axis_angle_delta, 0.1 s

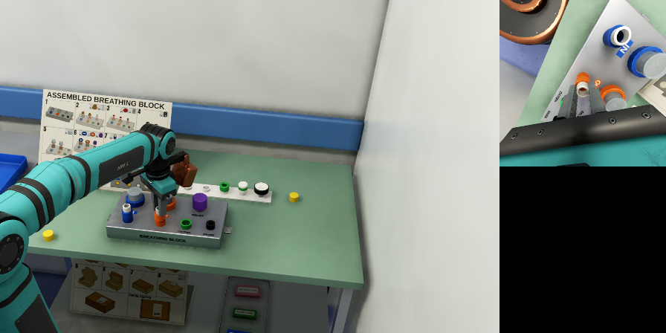R 434 -237 900, 0 0 -100, 86 50 0, 21. Base. Camera -713 -251 1845, 80 -17 -57, -16 -98 5

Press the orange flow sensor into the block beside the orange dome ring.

position: 0.0 0.0 -0.4; gripper: 1.6
base: 0.0 0.0 0.0
